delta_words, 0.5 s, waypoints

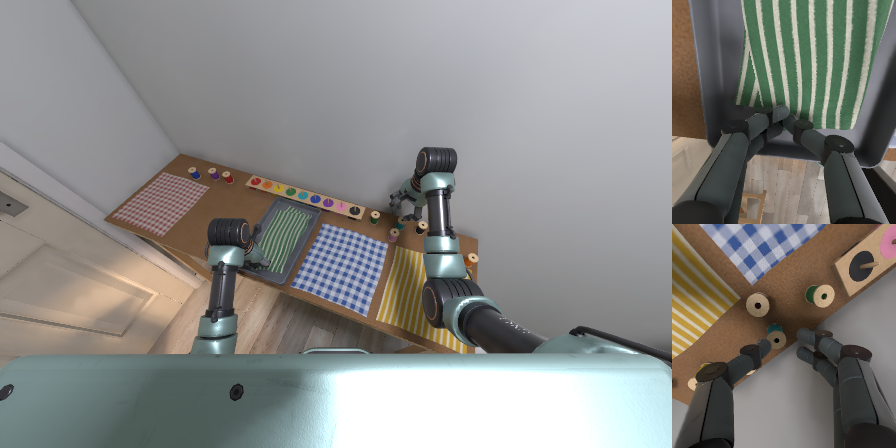R 218 593 445, -8 99 12, -56 -14 81, 28, tips 0 -23 146, 12 22 147, -12 22 147. L -249 672 298, -2 99 12, 95 6 -31, 0, tips 0 7 146, 12 -3 147, -12 -9 148. Base. Head 0 56. Camera 694, 0 83 56, 100 0 0

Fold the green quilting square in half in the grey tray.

R right 0 close 1t500500500i500500500m500500500 L right 2 down 3 near 1 tipaway 0t500478487i500518491m500519491 B500500500
